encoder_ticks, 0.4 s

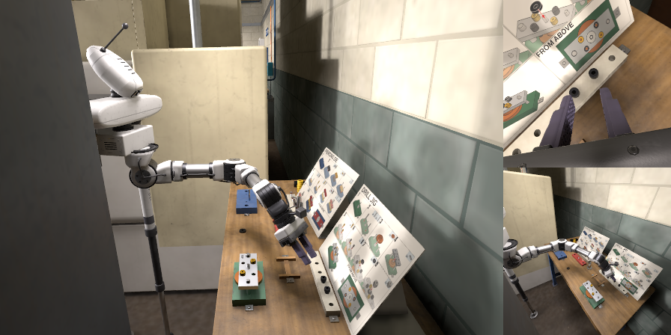R joints -27 88 85 86 120 66 -47, 926 -204 117, 61 -19 -77, -30 -95 0, 32. Torso joints 632. Camera 1011 -1083 699, -27 91 -32, 96 28 -3
1745,3048,3017,3029,3415,2798,1516,32,632

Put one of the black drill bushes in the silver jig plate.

1785,3029,3028,2908,3421,2757,1557,32,632
